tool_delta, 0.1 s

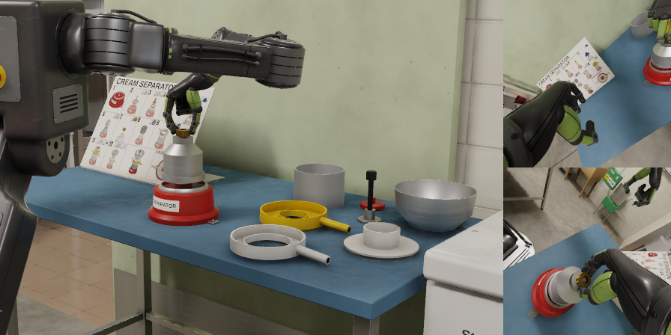R -155 313 1780, 1 100 0, -94 1 35, 27, tips 15 27 124, 24 69 125, 6 68 126, -10 40 64, -21 39 58. L -467 209 1915, 0 100 -1, -72 -1 -70, 25, tips 16 -19 106, 17 -74 107, 7 -43 74, -10 -40 66, -21 -40 59. Base. Camera 524, 0 22 98, 100 -1 0

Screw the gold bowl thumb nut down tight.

R499500500500500548485t502512497i499495499m500492498r500500497l501500497 L499500501500500500501i500500500m500500500r500500500l500500500 B500500500
